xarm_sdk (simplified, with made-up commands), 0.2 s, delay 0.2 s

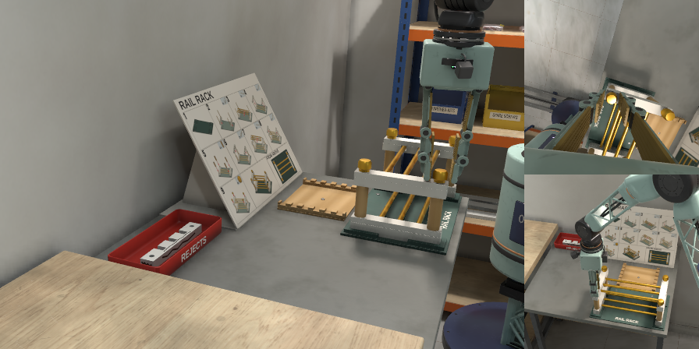R 666 -36 969, 0 0 -100, 50 -87 0, 37. Base. Camera 1700 452 1316, -69 -65 -32, -69 72 3
arm.set_servo_cartesian([666.1, -36.0, 969.0, -180.0, 0.2, 30.1])
arm.set_gripper_position(177)
base.move(0.0, 0.0, 0.0)

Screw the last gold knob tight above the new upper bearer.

arm.set_servo_cartesian([666.1, -35.9, 968.9, -180.0, 0.2, 43.6])
base.move(0.0, 0.2, 0.0)
